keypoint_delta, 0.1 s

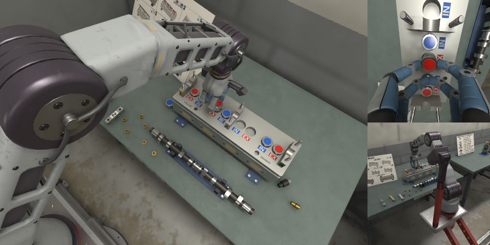R 93 607 368, 0 100 0, -58 0 -82, 29, tips 19 -21 147, 18 24 147, -18 5 142, -18 -6 142. Base. Camera 1639, -1 91 42, 100 1 0

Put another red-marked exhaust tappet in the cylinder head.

R499504501492500488509500512t500520492i500472489m500490495r500511495
